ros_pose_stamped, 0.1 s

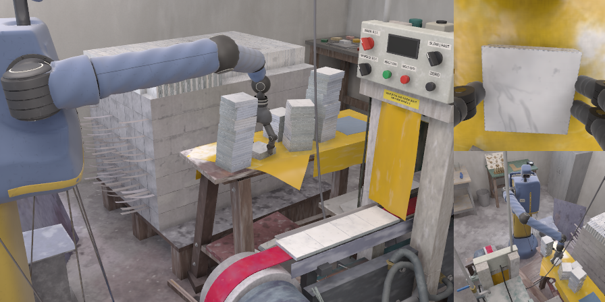R 874 236 857, -1 1 -100, -47 88 1, 94, tips 0 -59 176, 15 58 178, -15 57 178. Base. Camera 221 -1607 1655, 25 89 -39, 96 -27 -1
pose: {position: {x: 0.8739, y: 0.2356, z: 0.8566}, orientation: {x: 0.244, y: -0.970, z: -0.005, w: 0.002}}
gripper: {position: 0.0943}
thumb: {thumb_x: 0.0000, thumb_y: -0.0593, thumb_z: 0.1764}
index: {index_x: 0.0152, index_y: 0.0576, index_z: 0.1780}
middle: {middle_x: -0.0152, middle_y: 0.0575, middle_z: 0.1781}
base: {forward: 0.0000, left: 0.0000, turn_left: 0.000}

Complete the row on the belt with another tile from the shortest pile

pose: {position: {x: 0.8742, y: 0.2357, z: 0.8583}, orientation: {x: 0.244, y: -0.970, z: -0.005, w: 0.002}}
gripper: {position: 0.0793}
thumb: {thumb_x: 0.0000, thumb_y: -0.0398, thumb_z: 0.1748}
index: {index_x: 0.0152, index_y: 0.0409, index_z: 0.1771}
middle: {middle_x: -0.0152, middle_y: 0.0407, middle_z: 0.1772}
